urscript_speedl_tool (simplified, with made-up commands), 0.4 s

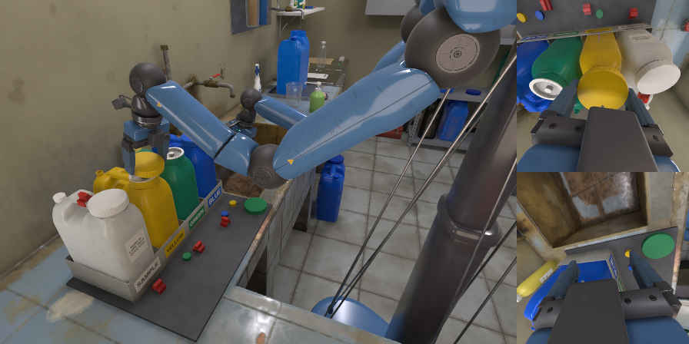R -91 525 979, -28 96 9, 82 29 -49, 94. L -296 374 646, -26 96 9, -60 -8 -80, 85. Base. Camera 1039, -1 53 85, 100 1 0

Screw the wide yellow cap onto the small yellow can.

right: speedl(in_tool([0.001, -0.001, 0.003, 0.00, 0.00, 0.00]), a=5)
right: rq_move(0)
left: speedl(in_tool([-0.004, 0.002, 0.005, 0.00, 0.00, 0.00]), a=5)
left: rq_move(51)
set_base([0.000, 0.000, 0.000])
